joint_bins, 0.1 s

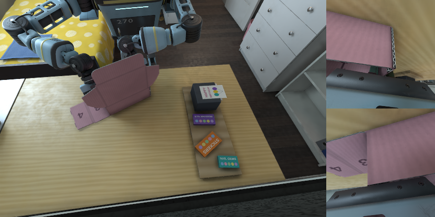R joints 121 52 -98 109 59 -54 48, 605 -216 24, 53 20 -82, -34 94 0, 3. L joints 121 5 -97 100 59 -99 115, 516 -8 29, 48 22 -85, -35 93 5, 11. Torso joints 291. Base. Camera 1057 -25 653, -50 12 -86, 21 98 2

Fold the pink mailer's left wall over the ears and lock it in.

128 128 128 128 128 128 128 1 128 128 128 128 128 128 128 60 128 128 128 128
